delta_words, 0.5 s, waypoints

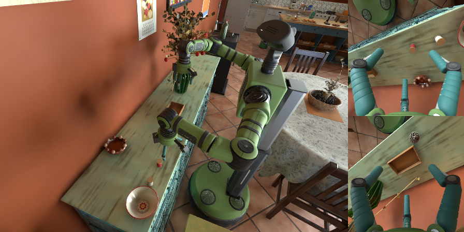R 83 541 926, 0 100 0, -34 0 -94, 102. L 15 655 516, 4 99 15, -23 16 -96, 102. Camera 830, 5 65 76, 100 -7 0

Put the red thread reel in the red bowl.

R away 1 L left 40 down 26 away 21 tipnear 8 cw 6 tipleft 3
